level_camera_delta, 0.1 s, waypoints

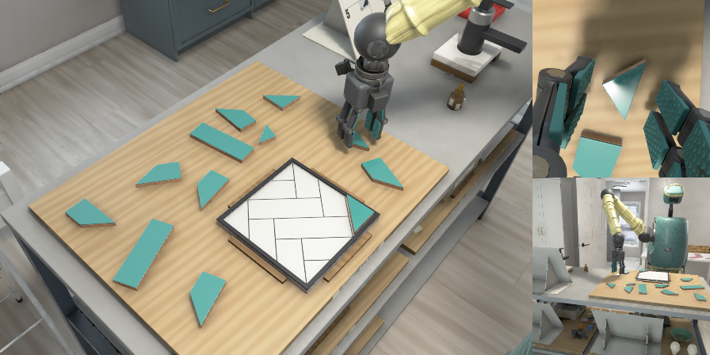R 213 757 818, 0 100 -1, 92 0 39, 56. Base. Camera 1675, 1 74 67, 100 -2 0

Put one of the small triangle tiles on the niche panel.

R500511500500500500486 B500500500
